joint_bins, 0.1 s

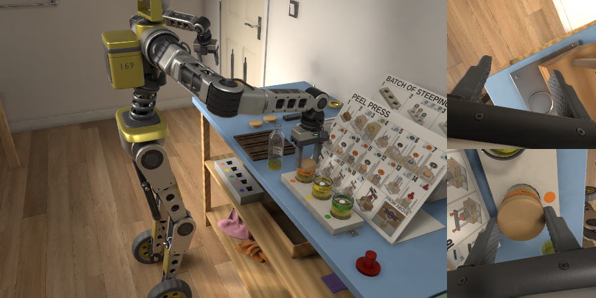R joints 52 80 -61 87 -96 81 -85, 395 -504 91, 0 0 -100, -100 -2 0, 54. L joints 94 78 -99 128 -117 90 -77, 384 367 170, 26 32 -91, 78 -62 0, 72. Torso joints 471. Base. Camera -234 -1356 716, 33 81 -49, 93 -37 0

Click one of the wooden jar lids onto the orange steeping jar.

128 128 128 128 128 128 128 168 128 128 128 128 128 128 128 167 128 128 128 128
